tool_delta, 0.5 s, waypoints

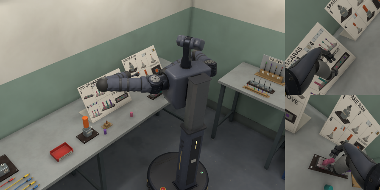R 104 1398 2035, 0 100 0, -59 -1 81, 26, tips 14 27 124, 24 68 125, 6 67 125, -10 41 62, -22 40 55. L -150 1324 1889, 1 100 0, 45 0 -89, 31, tips 15 -24 125, 24 -70 125, 7 -70 125, -10 -41 66, -22 -39 60. Base. Camera 1494, 0 59 81, 100 0 0

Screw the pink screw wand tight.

R499500498499501409501t500499500i500499500m500501500r500500503l501499505 L500500500t499500500i500500500m500500500r500500499l500500500 B500500500
